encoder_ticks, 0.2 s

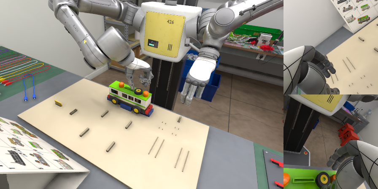R joints 99 37 -101 92 -33 65 82, 452 42 152, -3 1 -100, -86 52 4, 45, tips 14 20 134, 25 81 135, 7 82 136, -11 44 71. L joints 134 81 -134 135 -114 48 -95, 473 257 184, 0 -1 -100, -100 0 0, 33, tips 14 -26 134, 26 -75 135, 7 -75 135, -11 -44 71. Torso joints 650. Base. Camera 943 293 505, -73 -35 -59, -47 88 6
3173,2468,902,3098,1673,2788,2982,45,14,20,134,25,81,135,7,82,136,-11,44,71,3576,2972,521,3582,754,2594,968,33,14,-26,134,26,-75,135,7,-75,135,-11,-44,71,650,0,0,2048

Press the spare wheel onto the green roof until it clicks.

3177,2467,900,3100,1668,2784,2985,35,15,25,134,25,76,135,7,76,136,-11,44,71,3576,2973,521,3582,754,2594,968,33,15,-25,134,26,-75,135,7,-76,135,-11,-43,71,650,0,0,2048
